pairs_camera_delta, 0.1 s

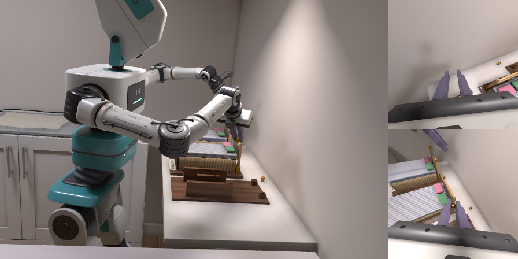R 173 32 1380, 21 56 80, 90 20 -38, 15. L 227 -59 1658, 63 77 11, -15 26 -95, 24. Base. Camera 1473, 10 -96 -27

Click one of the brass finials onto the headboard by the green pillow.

R: position x=+19 y=-13 z=+30 rotation rx=+0.2 ry=-0.4 rz=-0.7 grip=-15 | L: position x=+0 y=+0 z=+0 rotation rx=-0.1 ry=+0.1 rz=+0.0 | base forward=+0 left=+0 turn_left=+0.0
